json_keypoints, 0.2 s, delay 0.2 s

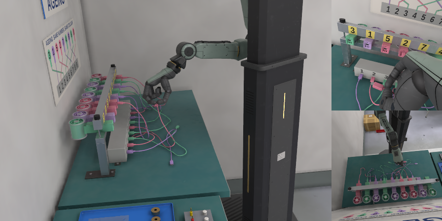R 137 404 166, -31 26 -91, 61 79 2, 0, tips 22 47 128, 25 65 130, 8 54 76, -13 51 68. Base. Camera -1086 1090 713, 80 -47 -38, -53 -84 -7
{"arm": {"points": [174.0, 373.0, 276.0, 130.9, 396.5, 166.0, 143.0, 412.4, 166.5], "thumb": [22.4, 46.9, 128.2], "index": [24.8, 65.3, 130.4], "middle": [8.2, 54.3, 75.9], "ring": [-13.3, 51.3, 67.9]}, "base": [0.0, 0.0, 0.000]}

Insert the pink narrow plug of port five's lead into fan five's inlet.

{"arm": {"points": [163.2, 387.3, 283.5, 128.2, 426.0, 175.0, 144.5, 437.5, 175.7], "thumb": [23.4, 54.2, 124.2], "index": [26.0, 58.8, 126.8], "middle": [8.1, 54.3, 75.8], "ring": [-13.3, 51.3, 67.8]}, "base": [-0.1, 0.0, 0.000]}
